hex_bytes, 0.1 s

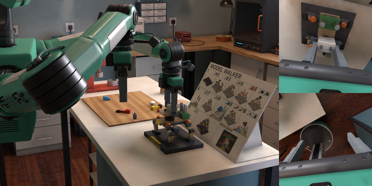R -50 315 1084, 0 100 0, 7 0 -100, 110. L 116 479 1437, 0 100 0, 38 0 -92, 41. Base. Camera 1425, 0 28 96, 100 1 0

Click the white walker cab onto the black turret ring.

8008008008008008000007F97EF800800800800B7E800800800
